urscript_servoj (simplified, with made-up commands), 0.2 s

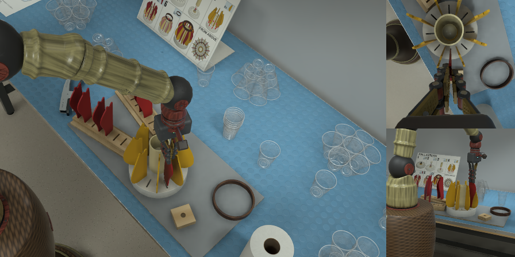R joints 5 9 29 91 0 52 -91, 587 -48 1087, -1 -1 -100, 100 -7 -1, 3. Torso joints 291. Base. Camera 293 -597 2096, 32 49 -81, 90 -44 9
servoj([0.0858, 0.1633, 0.5016, 1.5814, -0.0069, 0.9007, -1.5824])
rq_move(249)
set_torso([0.291])
set_base([0.000, 0.000, 0.0000])

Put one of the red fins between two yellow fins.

servoj([0.0850, 0.1710, 0.5130, 1.5860, -0.0067, 0.8738, -1.5804])
rq_move(255)
set_base([0.000, 0.000, 0.0001])
